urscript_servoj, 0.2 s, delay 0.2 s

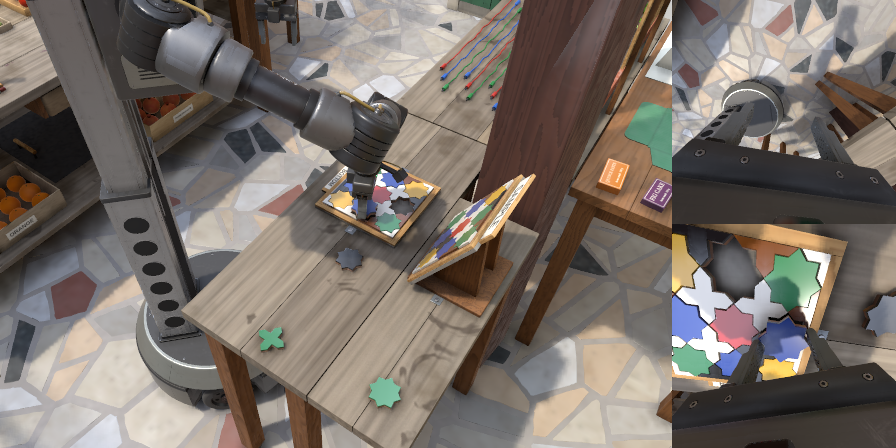R joints 64 24 -104 88 -63 -23 -6, 451 -187 845, 0 0 -100, -40 -92 0, 60. L joints 79 64 -111 131 -69 -23 46, 319 379 984, 0 0 -100, 95 -30 0, 80. Torso joints 914. Base. Camera 192 -1136 1879, 13 65 -75, 98 -19 0
servoj([1.1104, 0.4227, -1.8205, 1.5273, -1.1059, -0.3974, -0.0970]) # right
rq_move(116) # right
servoj([1.3826, 1.1246, -1.9408, 2.2896, -1.1973, -0.4045, 0.7945]) # left
rq_move(70) # left
set_torso([0.914])
set_base([0.000, 0.000, 0.0000])

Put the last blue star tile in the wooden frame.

servoj([1.1027, 0.4184, -1.8250, 1.5103, -1.0926, -0.3970, -0.1191]) # right
rq_move(127) # right
set_base([0.000, 0.000, -0.0002])
